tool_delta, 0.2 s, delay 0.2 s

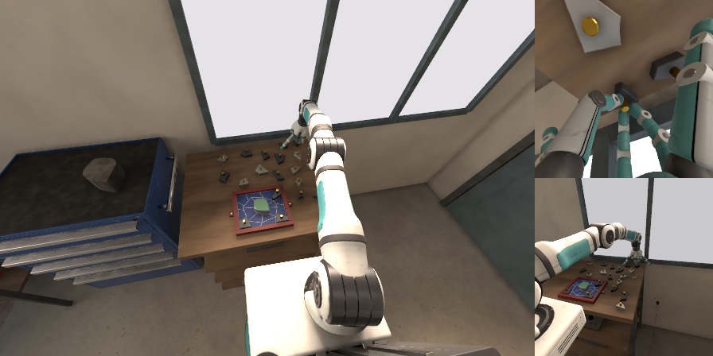R 177 765 880, -4 97 25, -30 -25 92, 13, tips 0 -14 146, 113 -37 129, 9 12 147, -9 12 147, -112 -37 129. Base. Camera 804, 0 79 62, 100 0 0

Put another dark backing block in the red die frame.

R500500500500500500487t500503500i500500500m497496499r502497499l500500500 B500500500
